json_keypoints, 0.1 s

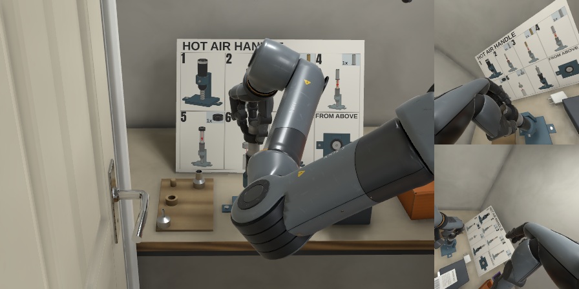R 504 -38 475, 0 0 -100, 100 0 0, 96, tips 17 -13 122, 29 106 123, 6 107 125, -18 107 121. L 605 162 191, 0 -1 -100, -98 19 0, 32, tips 17 -22 123, 26 -70 125, 6 -71 124, -14 -43 57. Camera -388 891 909, 72 -46 -52, -55 -84 -1
{"right": {"points": [504.2, -38.0, 595.5, 446.2, -38.1, 475.5, 562.2, -38.1, 475.4], "thumb": [16.9, -12.7, 121.9], "index": [29.1, 106.0, 123.5], "middle": [5.6, 107.0, 124.6], "ring": [-18.0, 106.8, 121.1]}, "left": {"points": [605.1, 163.9, 311.2, 579.6, 167.3, 191.1, 630.6, 157.2, 191.3], "thumb": [16.8, -22.0, 123.3], "index": [25.6, -70.3, 124.8], "middle": [5.6, -70.7, 124.0], "ring": [-13.6, -43.1, 56.5]}}

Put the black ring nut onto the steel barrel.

{"left": {"points": [605.2, 164.0, 306.0, 587.1, 165.9, 186.0, 623.5, 158.7, 186.1], "thumb": [18.9, -38.0, 119.5], "index": [24.7, -60.4, 122.7], "middle": [5.6, -63.9, 122.0], "ring": [-13.5, -43.2, 56.5]}}
